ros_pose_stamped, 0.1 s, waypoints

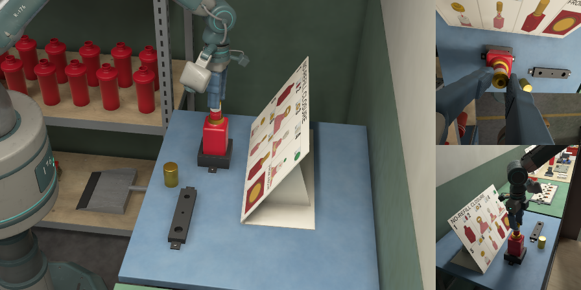R 616 112 1007, -4 -13 -99, -30 -94 14, 27. Base. Camera 635 -1204 1955, -1 77 -64, 100 1 0
pose: {position: {x: 0.6158, y: 0.1124, z: 1.0074}, orientation: {x: 0.986, y: -0.154, z: -0.010, w: 0.070}}
gripper: {position: 0.0272}
base: {forward: 0.0000, left: 0.0000, turn_left: 0.000}

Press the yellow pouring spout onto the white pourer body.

pose: {position: {x: 0.6165, y: 0.1129, z: 1.0106}, orientation: {x: 0.986, y: -0.153, z: -0.011, w: 0.070}}
gripper: {position: 0.0213}
base: {forward: -0.0008, left: 0.0000, turn_left: 0.000}
